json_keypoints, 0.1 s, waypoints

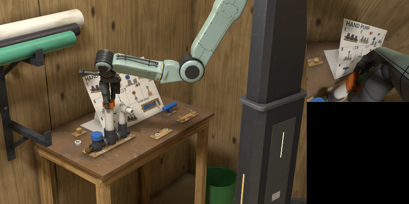R 469 372 995, 0 0 -100, 74 -67 0, 50, tips 19 20 149, 31 89 150, 8 89 150, -14 51 68. Base. Camera -1164 1300 1801, 75 -53 -40, -58 -81 0
{"arm": {"points": [469.3, 372.0, 1115.5, 443.6, 395.7, 995.4, 495.4, 348.4, 995.5], "thumb": [19.0, 19.6, 148.7], "index": [31.3, 88.5, 150.0], "middle": [7.7, 89.3, 150.1], "ring": [-13.8, 51.4, 67.8]}, "base": [0.0, 0.0, 0.000]}

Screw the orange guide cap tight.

{"arm": {"points": [469.1, 370.5, 1115.3, 435.1, 388.7, 995.2, 503.3, 352.6, 995.3], "thumb": [19.0, 15.6, 148.7], "index": [31.3, 92.5, 150.0], "middle": [7.7, 94.3, 150.2], "ring": [-13.7, 50.4, 67.9]}}
